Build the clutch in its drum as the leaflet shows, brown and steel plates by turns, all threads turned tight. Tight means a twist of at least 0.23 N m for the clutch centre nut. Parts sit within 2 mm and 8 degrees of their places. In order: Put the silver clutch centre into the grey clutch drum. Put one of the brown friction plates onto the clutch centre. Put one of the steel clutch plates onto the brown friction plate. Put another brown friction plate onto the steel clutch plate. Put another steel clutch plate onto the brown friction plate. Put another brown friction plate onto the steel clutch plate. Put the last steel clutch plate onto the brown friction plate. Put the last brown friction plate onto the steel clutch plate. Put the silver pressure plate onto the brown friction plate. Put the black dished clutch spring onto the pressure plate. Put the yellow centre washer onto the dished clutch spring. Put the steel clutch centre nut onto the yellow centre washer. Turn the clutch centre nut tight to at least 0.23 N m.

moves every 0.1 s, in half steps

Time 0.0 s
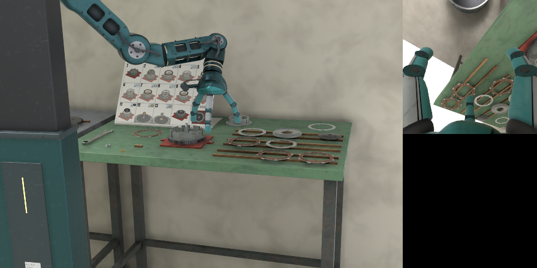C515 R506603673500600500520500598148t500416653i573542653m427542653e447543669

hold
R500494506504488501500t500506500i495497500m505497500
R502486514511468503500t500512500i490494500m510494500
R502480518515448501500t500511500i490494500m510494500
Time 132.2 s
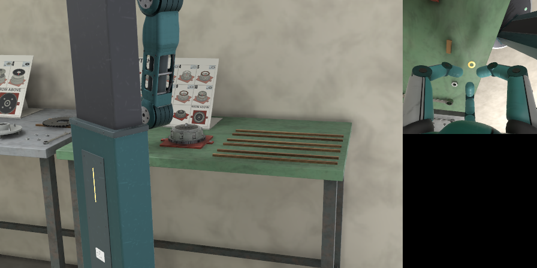C515 R428625712500600500442500419029t500477636i520511637m480512637e463590655

R502522499
hold
hold
hold
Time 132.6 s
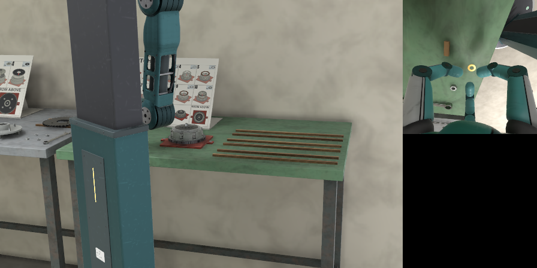C515 R428628712500600500442500419029t500477636i520511637m480512637e464590654

R500474500
R505448503
R526432515500490500500
R552432529500480500500
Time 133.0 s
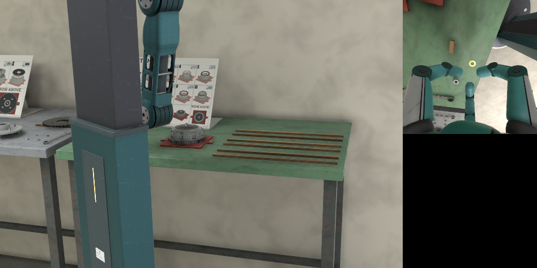C515 R430619713499600500444500417029t500477636i520511637m480512637e462590656

R582454545500476500500
R603482557499478498500
R613496562499482498500
R613500562500488500500
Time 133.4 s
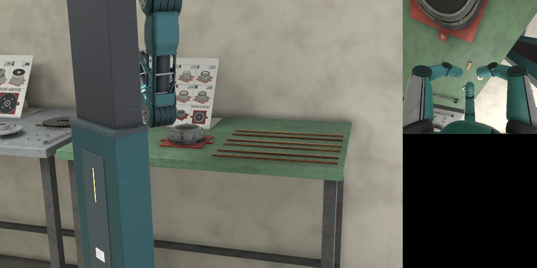C515 R451612724500600499459499409029t500477636i520511637m480512637e466590658

R613500562502494499500
R613500562
R611502562502506499500
R611502562502512499500
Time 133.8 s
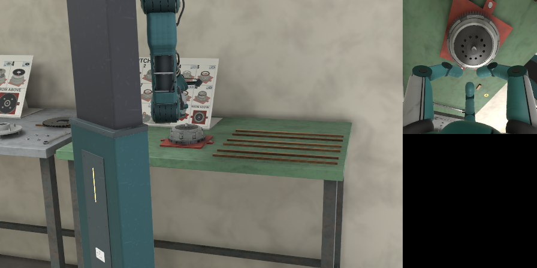C515 R476612738499600499460499409029t500477636i520511637m480512637e470589665

R613502562501518497500
R613500562501524497500
R611500562502530499500
R611502562502534499500
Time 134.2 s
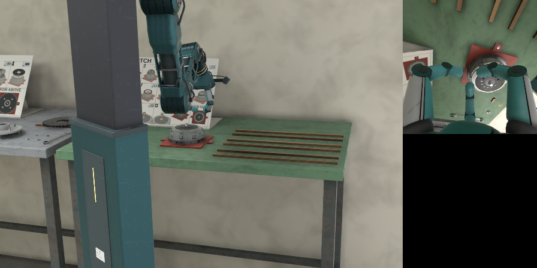C515 R501612751499600500445499417029t500477636i520511637m480512637e478584679

R611502562499540498500
R611502562499546498500
R607512562501552497500
R593524553501552497500
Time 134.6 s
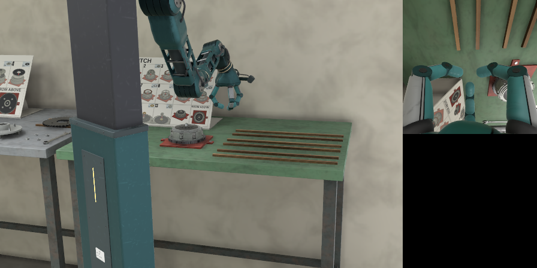C515 R525614764499600499420499440029t500477636i520511637m480512637e489574695

R557546534501538497500
R524562515501520497500
R504560505501508497500
R498546501
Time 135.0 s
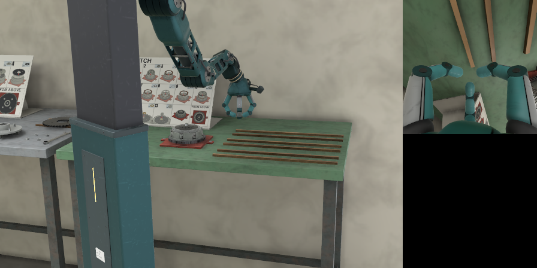C515 R534625769499600499411499455029t500477636i520511637m480512637e493568700

R496526499
hold
hold
R500500500
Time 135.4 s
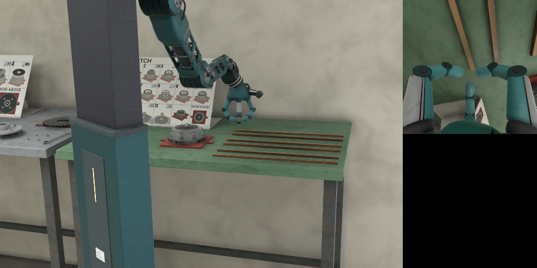C515 R533628769500600499411500455029t500477636i520511637m480512637e492569700

R500496500
R500476500
R499452503500498500500
R494434515500484500500
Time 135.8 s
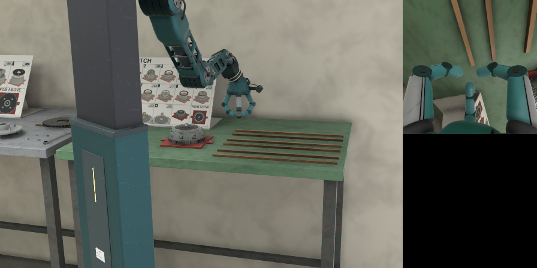C515 R533621769500600500412500453029t500477636i520511637m480512637e492569700

R485432526501466502500
R459452524501450502500
R428478513500442500500
R401496501500446500500
